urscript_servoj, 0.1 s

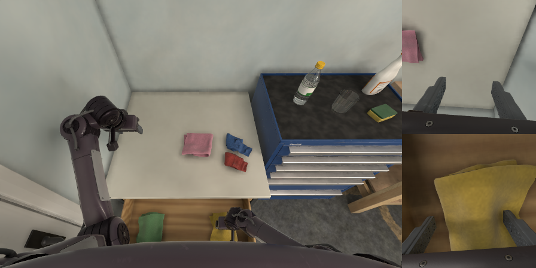R joints 5 12 -50 46 -13 -38 59, 289 -132 649, 3 0 -100, 1 100 0, 98. L joints 16 -3 21 97 -65 -91 43, 554 269 1059, 37 0 -93, 1 100 0, 66. Torso joints 936. Base. Head 0 54. Camera 128 1 1637, 58 0 -81, 0 -100 0
servoj([0.0891, 0.2046, -0.8703, 0.8022, -0.2201, -0.6674, 1.0234]) # right
rq_move(28) # right
servoj([0.2772, -0.0481, 0.3677, 1.6852, -1.1322, -1.5798, 0.7523]) # left
rq_move(102) # left
set_torso([0.936])
set_base([0.000, 0.000, 0.0000])
set_head([-0.0003, 0.9495])

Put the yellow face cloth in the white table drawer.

servoj([0.0400, 0.2639, -0.8509, 0.9647, -0.2428, -0.7525, 1.0467]) # right
rq_move(40) # right
servoj([0.2769, -0.0497, 0.3690, 1.6870, -1.1330, -1.5810, 0.7517]) # left
set_base([0.000, 0.000, -0.0001])
